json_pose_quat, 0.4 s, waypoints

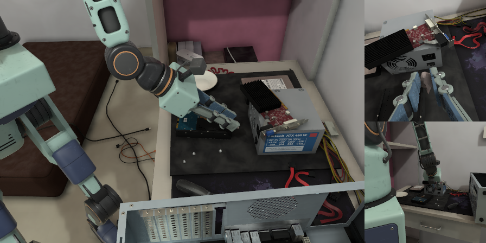R 437 410 105, 47 58 -67, 77 -63 0, 21. Camera 719 16 573, -53 47 -70, 70 71 -6
{"arm": {"position": [0.437, 0.410, 0.105], "rotation": [0.175, -0.826, -0.392, -0.367], "gripper": 0.021}}

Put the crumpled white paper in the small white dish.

{"arm": {"position": [0.309, 0.485, 0.101], "rotation": [0.237, -0.743, -0.535, -0.324], "gripper": 0.016}}
